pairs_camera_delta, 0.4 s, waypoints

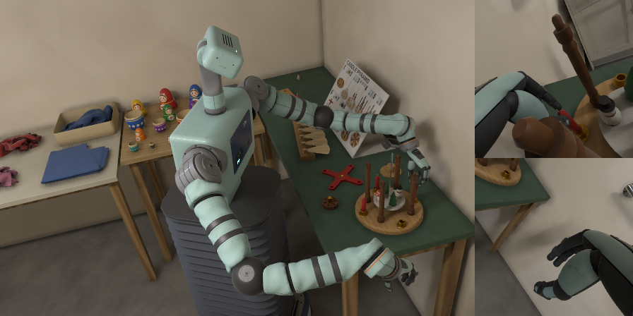R 417 328 1096, 15 81 57, 89 -36 27, 35, tips 12 15 104, 18 63 106, 4 63 105. L 613 84 1448, 0 91 41, -61 -33 72, 4, tips 13 -27 105, 13 -51 106, 6 -36 62. Base. Camera 1897, -16 -81 -57

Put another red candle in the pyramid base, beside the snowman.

R: position x=+0 y=+0 z=+0 rotation rx=+0.0 ry=+0.0 rz=+0.0 grip=-1 thumb thumb_x=+0 thumb_y=+0 thumb_z=+0 index index_x=+0 index_y=+0 index_z=+0 middle middle_x=+0 middle_y=+0 middle_z=+0 | L: position x=-2 y=-12 z=-9 rotation rx=+0.0 ry=+0.0 rz=+0.1 grip=-4 thumb thumb_x=+0 thumb_y=-9 thumb_z=+0 index index_x=+1 index_y=+9 index_z=+0 middle middle_x=+0 middle_y=+0 middle_z=+0 | base forward=+0 left=+0 turn_left=+0.0
